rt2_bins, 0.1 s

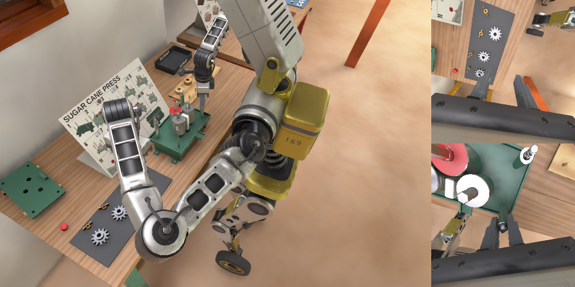R 321 -130 172, 1 1 -100, 43 -90 0, 16. L 330 319 307, 0 0 -100, -100 1 0, 42. Base. Camera -20 646 975, 20 -58 -79, -92 -38 5

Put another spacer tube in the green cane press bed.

0 128 128 124 128 128 128 255 128 128 128 128 128 128 158 128 128 128
